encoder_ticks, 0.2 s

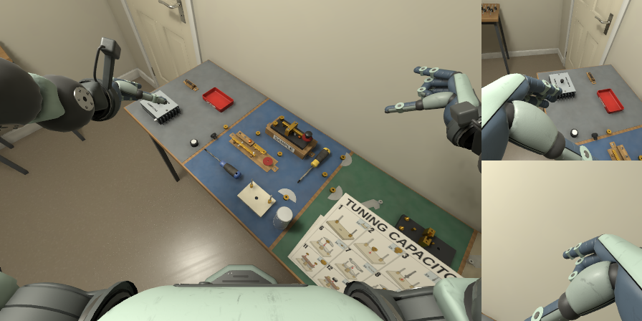R joints 166 6 -56 144 -72 28 -5, 453 -314 473, 70 49 -52, 70 -61 37, 60, tips 13 -11 103, 13 88 104, 6 36 63, -8 34 57. L joints 155 51 51 136 63 13 62, 485 198 433, 51 -58 -63, -62 -76 19, 81, tips 13 10 103, 18 -89 104, 3 -89 105, -11 -90 102. Torso joints 831. Base. Head 0 58. Camera 122 0 748, 53 0 -85, 0 -100 0
3931,2116,1409,3682,1223,2363,1995,60,13,-11,103,13,88,104,6,36,63,-8,34,57,3817,2626,2631,3592,2768,2196,2749,81,13,10,103,18,-89,104,3,-89,105,-11,-90,102,831,0,0,2048,2048,2709

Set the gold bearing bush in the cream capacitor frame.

3935,2122,1382,3666,1232,2283,1979,52,13,-4,104,13,82,105,6,36,63,-9,34,55,3817,2625,2631,3592,2768,2196,2750,81,13,10,103,18,-89,104,3,-89,105,-11,-90,102,831,0,0,2048,2047,2707
